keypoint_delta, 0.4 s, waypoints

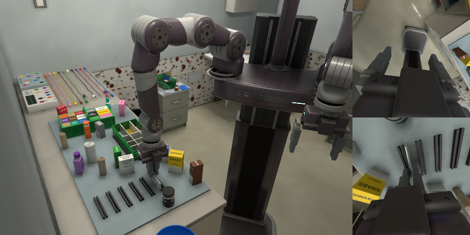R -74 652 714, 0 100 0, -87 0 -50, 13. L 381 419 553, 0 100 0, -96 0 29, 94. Base. Camera 718, 1 50 86, 100 -2 0

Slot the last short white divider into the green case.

R500517500500501499500500499 L500500500500500500500500500 B500500500
